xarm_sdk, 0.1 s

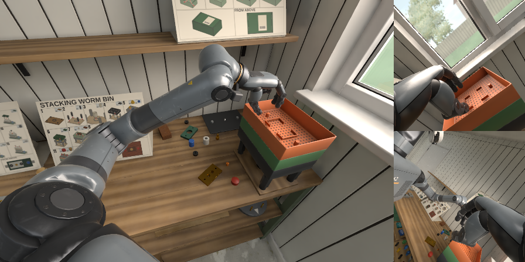R 360 -205 440, 11 57 -82, 14 80 58, 24, tips 16 26 124, 25 67 124, 6 67 125, -13 40 66. L 588 61 343, 30 -29 -91, -63 66 -41, 39, tips 17 -18 123, 26 -73 125, 6 -74 125, -13 -42 62. Base. Head 30 42. Camera 123 41 614, 64 37 -67, 50 -87 0
right.set_servo_cartesian([360.2, -205.1, 439.9, 144.8, 0.3, 169.8])
right.set_gripper_position(213)
right.move_thumb(16.4, 26.5, 123.7)
right.move_index(25.4, 67.3, 124.3)
right.move_middle(5.6, 66.8, 124.6)
right.move_ring(-13.1, 40.3, 66.3)
left.set_servo_cartesian([587.8, 61.4, 343.0, -155.5, 0.6, -136.1])
left.set_gripper_position(343)
left.move_thumb(17.1, -18.3, 123.4)
left.move_index(25.9, -73.3, 124.6)
left.move_middle(5.6, -73.8, 124.9)
left.move_ring(-13.3, -41.6, 62.0)
base.move(0.0, 0.0, 0.0)
head.move(29.9, 42.0)

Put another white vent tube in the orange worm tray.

right.set_servo_cartesian([360.2, -204.9, 440.1, 144.8, 0.3, 169.9])
right.set_gripper_position(212)
right.move_thumb(16.6, 25.8, 123.7)
right.move_index(25.4, 68.0, 124.3)
right.move_middle(5.6, 66.5, 124.7)
right.move_ring(-13.2, 40.3, 66.4)
left.set_servo_cartesian([588.0, 61.3, 361.9, -155.5, 0.6, -136.1])
left.set_gripper_position(446)
left.move_thumb(17.1, -13.5, 123.5)
left.move_index(26.9, -79.6, 124.7)
left.move_middle(5.6, -79.7, 124.9)
left.move_ring(-13.4, -41.0, 65.7)
